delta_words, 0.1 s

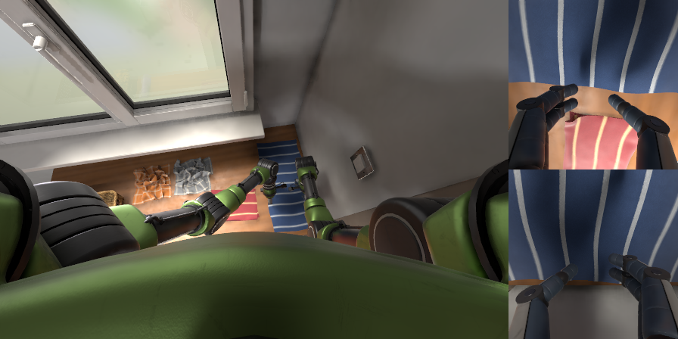R 252 997 264, 5 100 5, -29 -3 96, 44, tips 0 -31 145, 12 30 146, -12 30 146. L 75 997 246, 4 100 5, 11 5 -99, 44, tips 0 31 146, 12 -30 146, -12 -30 146. Base. Head 0 69. Camera 1054, 0 93 36, 100 0 0

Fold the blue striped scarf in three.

R right 18 down 4 near 6 tipnear 1 ccw 3 tipright 1 open 1t500500500i500501500m500500500 L right 20 down 5 near 12 tipnear 1 ccw 1 tipright 1 open 1t500501500i500499500m500499500 B500500500
